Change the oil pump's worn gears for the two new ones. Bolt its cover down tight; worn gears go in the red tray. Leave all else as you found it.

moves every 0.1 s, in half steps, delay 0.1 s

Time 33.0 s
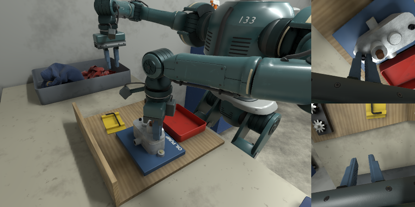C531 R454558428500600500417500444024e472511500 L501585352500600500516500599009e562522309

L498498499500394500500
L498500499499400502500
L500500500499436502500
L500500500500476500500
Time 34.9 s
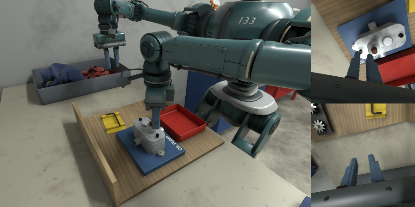C531 R455557428500600500417500444024e472511500 L499575354500600500513500599013e561518310

L472498544500600500500
L469500545500598500500
L469500545500598500500
L469500545500598500500
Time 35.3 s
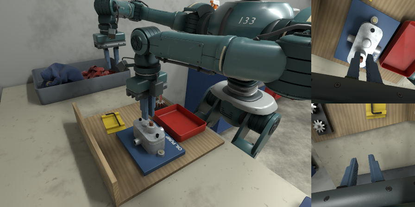C531 R455557428500600500417500444024e472511500 L493574364500600500577500564013e553518316

L469500545500600500500
L471500541500594500500
L481500526500558500500
hold
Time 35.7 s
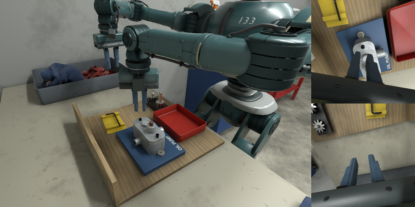C531 R454558428500600500417500444024e472511500 L486574373500600500600500501013e545519324

hold
hold
L502530501
L503556499
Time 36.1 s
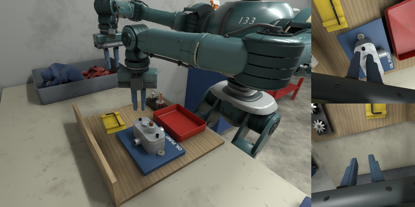C531 R455557428500600500417500444024e472511500 L486575373500600500600500498013e544519325

L503554499
L500534500
L499516502502502501500
hold
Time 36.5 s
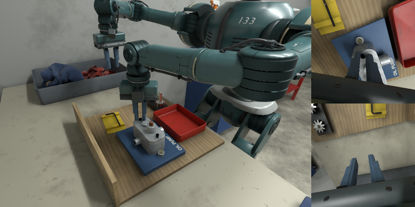C531 R455557428500600500417500444024e472511500 L486584373500600500600500497013e544524325

L501500498500500500500
hold
L500500500500500500493
L500500500
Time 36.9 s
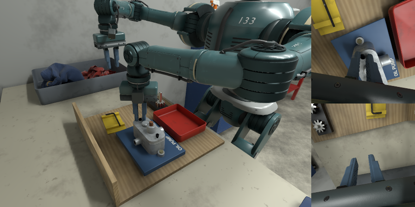C531 R455558428500600500417500444024e472511500 L486585373500600500600500497013e544525325

hold
hold
L500500500500494500500
L500500500500466500500
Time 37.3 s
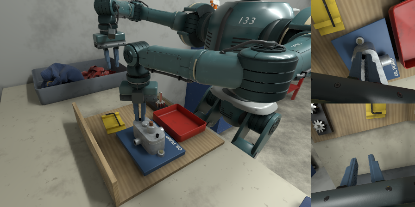C531 R454558428500600500417500444024e472511500 L486585373500600500600500497008e544525325

L500500500500434500500
L500500500500420500500
L500500500500422500500
L500500500500452500500
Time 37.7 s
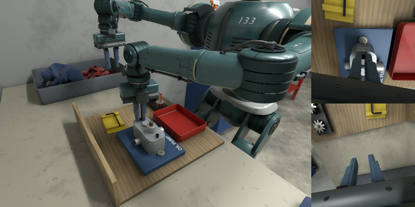C531 R455557428500600500417500444024e472511500 L486585373500600500590500543008e544525325

L500500500500482500500
hold
hold
L500500500500502500505
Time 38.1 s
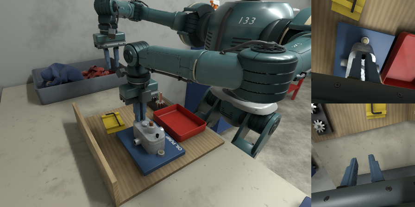C531 R455557428500600500417500444024e472511500 L486585373500600500583500556008e544525325

hold
hold
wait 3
L495500509
L491500516
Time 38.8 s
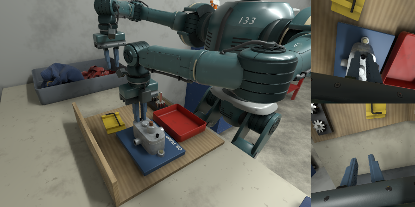C531 R455557428500600500417500444024e472511500 L486585373500600500583500556013e544525325

L498500517
L508500507
L519500490
L526500473
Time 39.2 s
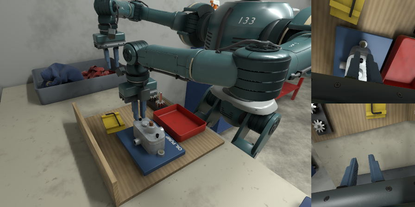C531 R454558428500600500417500444024e472511500 L486585375499600500583501556014e543525326

L513500471
L493500483
L477500506
L474502527
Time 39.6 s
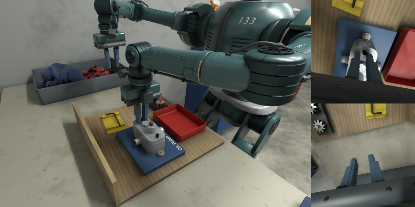C531 R455557428500600500417500444024e472511500 L487585371500600500583500555014e545525324

L488500527
L508500515
L523500494
L526500473e521492473
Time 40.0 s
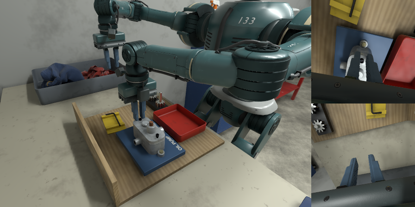C531 R454558428500600500417500444024e472511500 L486585375500600500583500555014e543525326

L512500473
L492500485
L477502506
L475500525
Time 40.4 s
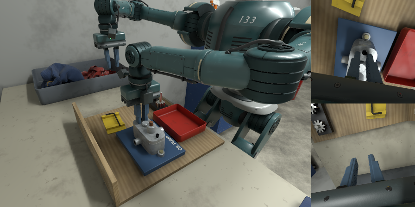C531 R455557428500600500417500444024e472510500 L487585371500600500583500555014e546524323

L488500527
L507500517
L523500494
L526498473
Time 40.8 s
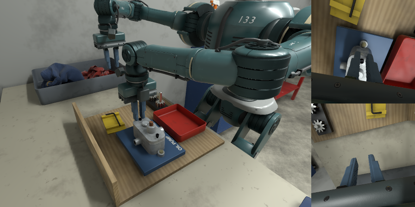C531 R454558428500600500417500444024e472510500 L486585375500600500583500555014e543524326

L513500471
L493500483499500497500
L477500506
L474500527
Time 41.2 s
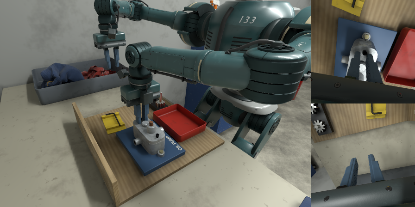C531 R455557428500600500417500444024e472510500 L487585371501600500583500555014e544524325

L488500527
L508500515
L523500494
L526500473
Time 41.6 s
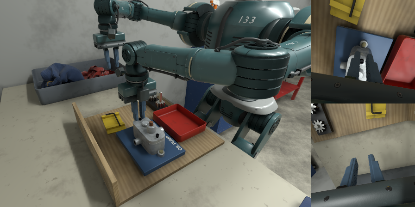C531 R454558428500600500417500444024e472510500 L485585375500600500583500556014e543524327

L512500473
L493500483
L477500506
L474500527
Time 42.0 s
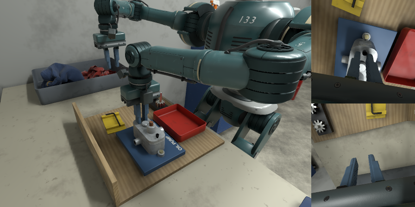C531 R455557428500600500417500444024e472510500 L487585371500600500583500556014e545524323

L488500527
L508500515
L523500494
L526500473
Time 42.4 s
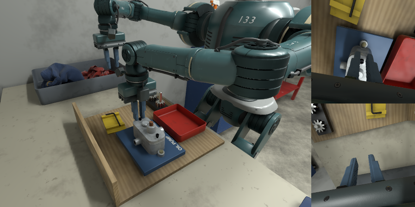C531 R454558428500600500417500444024e472510500 L486585375500600500583500556014e543524327

L512500473
L493500483
L477500506
L474500527
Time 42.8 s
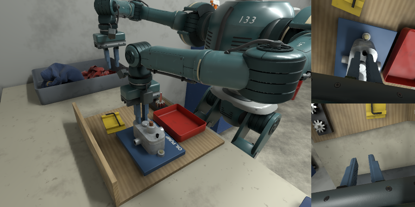C531 R455557428500600500417500444024e472510500 L487585371500600500583500556014e545524323

L488500527
L508500515
L523500494
L525500475
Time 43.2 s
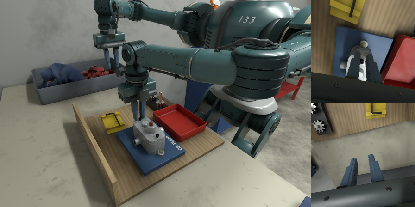C531 R454558428500600500417500444024e472510500 L486585375500600500583500556014e543524327

L513500471
L493500483
L477500506
L474502527
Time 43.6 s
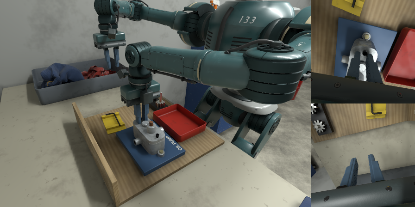C531 R455557428500600500417500444024e472510500 L487585370500600500583500556014e546524323

L488500527
L507500517
L523500494
L528500474
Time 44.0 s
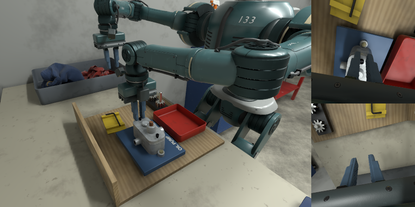C531 R454558428500600500417500444024e472510500 L486585375500600500583500556014e543524327

L518500476
L504500488
L493500505
L488500514
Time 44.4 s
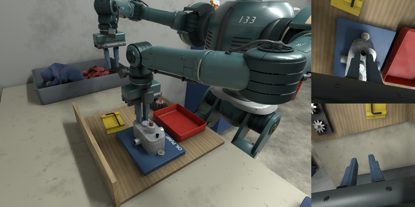C531 R455557428500600500417500444024e472510500 L488585371500600500583501556013e546524323

L492500511
hold
hold
hold
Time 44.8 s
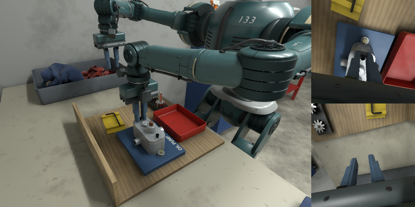C531 R455557428500600500417500444024e472510500 L486585373500600500583500556013e544524325

L493500508
L490500515
L498500517
L510500507
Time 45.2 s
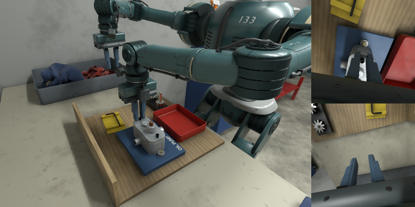C531 R454558428500600500417500444024e472510500 L485585375500600500583500556013e543524327

L520500488
L526500473
L512500473
L493502483
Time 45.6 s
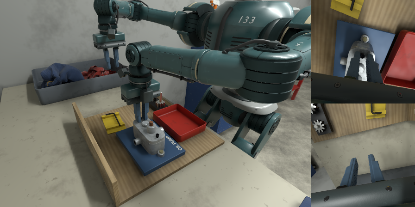C531 R454558428500600500417500444024e472510500 L488584372499600500583501556014e545524324

L477502506
L474500527
L488500527
L507500517
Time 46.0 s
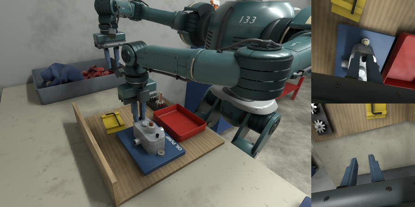C531 R455557428500600500417500444024e472510500 L485585374501600500583499555014e543525326

L523500494
L526498473
L513500471
L493500483
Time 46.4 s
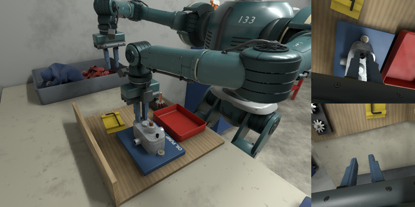C531 R454558428500600500417500444024e472510500 L488585372499600500583501556014e545524324

L477500506
L474500527
L483500523
L500500509
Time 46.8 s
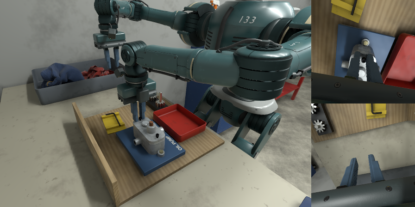C531 R454558428500600500417500444024e472510500 L485585375501600500583499555014e542525327

L509500496
L511500488
L508500489
hold
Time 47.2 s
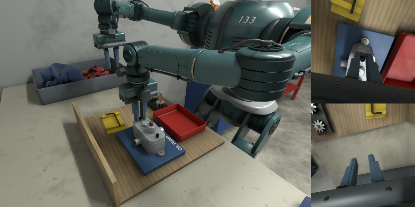C531 R455557428500600500417500444024e472510500 L486585373500600500583500556013e544525326

L500500500
hold
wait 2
L500500500500500500493
hold
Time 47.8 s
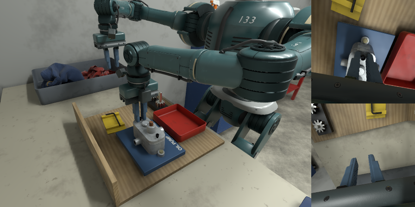C531 R455557428500600500417500444024e472510500 L486585373500600500583500556013e544525325

hold
hold
L500500500500476500500
L500500500500436500500
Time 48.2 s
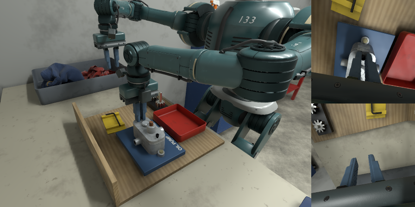C531 R455557428500600500417500444024e472510500 L486585373500600500582500557009e544525325

L500500500500406500500
L500500500500396500500
L500498500499394502500e501492498
L500498500499394502500
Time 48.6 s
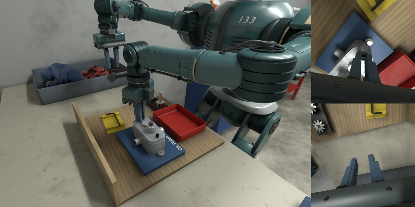C531 R455557428500600500417500444024e472510500 L486585373500600500537500593009e544525325

L500498500500396500500
L500498500500396500500
L500500500500396500500
L500500500499396502500
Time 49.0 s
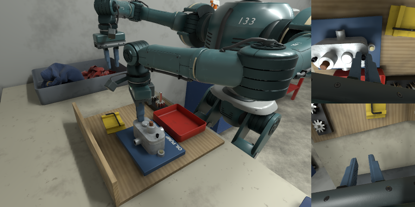C531 R455557428500600500417500444024e472511500 L486584373500600500452500588009e544524325

L499500497499394502500
L499500497500394500500
L501500498500418500500
L501500498500460500500
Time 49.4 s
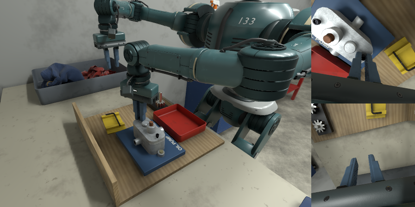C531 R455557428500600500417500444024e472511500 L486584373500600500407500538009e544524325

L501500498500488500500
hold
hold
L501500498498502499505
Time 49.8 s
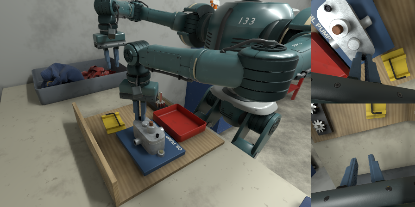C531 R454558428500600500417500444024e472511500 L486584373500600501402500520009e544524325

hold
hold
hold
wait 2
L500484500500544500540
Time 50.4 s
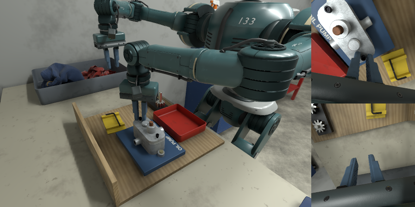C531 R455557428500600500417500444024e472511500 L487584373500600500402500520014e544524325

L500470500500586500540
L500466500500602500540
L501468498501604498540
L504472493501606498539
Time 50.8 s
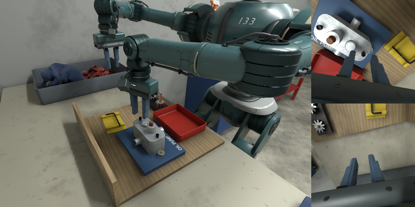C531 R455557428500600500417500444024e472511500 L487579373500600500424500565037e544522325

L507478488500606500500
L512488482500606500500
L517494477500604500500
L519498474501604498500
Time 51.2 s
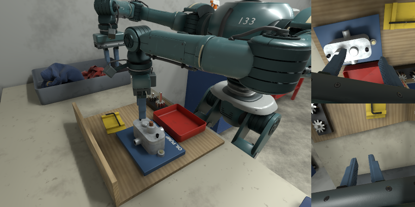C531 R455557428500600500417500444024e472511500 L488575370500600500492500600073e546520322

L520500472501604498500
L520500472500606500500
L519500474500598500500
L511500483500562500500
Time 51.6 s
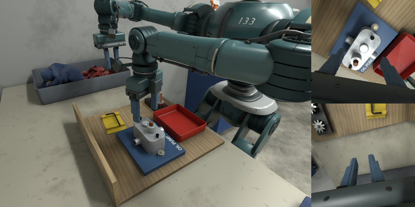C531 R455558428500600500417500444024e472511500 L493574364500600500572500570076e552521316

hold
hold
hold
hold
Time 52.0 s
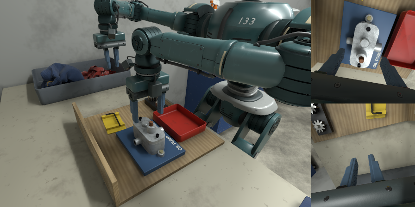C531 R454558428500600500417500444024e472511500 L494574362500600500583500556076e553521316

hold
L500534500
L500566500
L500564500
L498542499
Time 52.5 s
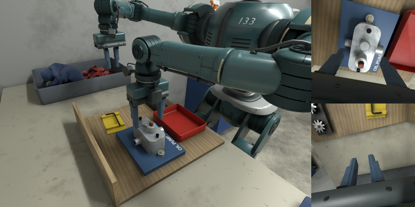C531 R455558428500600500417500444024e472511500 L494581362500600500583500556076e553524316

L500522500
hold
hold
L500500500500500500460
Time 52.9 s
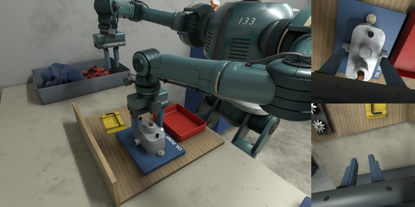C531 R455557428500600500417500444024e472511500 L493587362500600500583500556076e553527316

L500500500500500500460
L500500500500500500460
L500500500500500500460
L500500500500500500460
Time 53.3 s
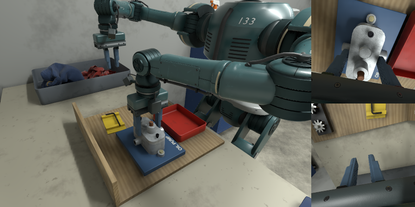C531 R455558428500600500417500444024e472511500 L493587362500600500583500556058e553527316

L500500500501500498490
L500500500501500498490
L500500500498500499490
hold
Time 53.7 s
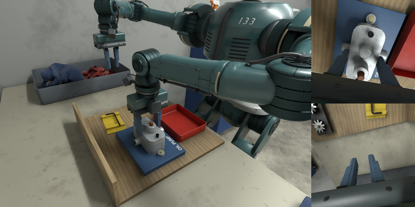C531 R455557428500600500417500444024e472511500 L493587362500600500583500556058e553527316

hold
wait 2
L500494500
L500488500
L500486500
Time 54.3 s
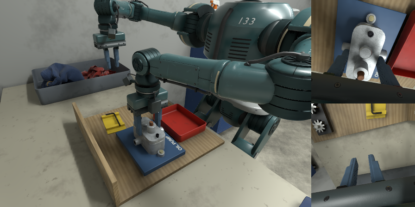C531 R454558428500600500417500444024e472511500 L494586362500600500583500556058e552527316

hold
L500492500
hold
hold
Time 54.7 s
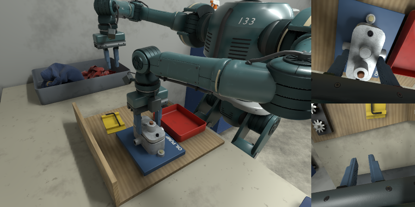C531 R454557428500600500417500444024e472511500 L493585362500600500583500556058e553527316

L500498500500500500500
hold
L500498500
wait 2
L500466500
L500434500
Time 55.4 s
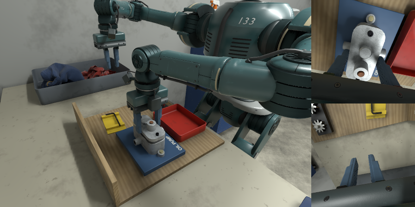C531 R454558428500600500417500444024e472511500 L494584362500600500583500556058e552525316

L504418497
L512422486
L533450456
R504500493 L556480426e571486448
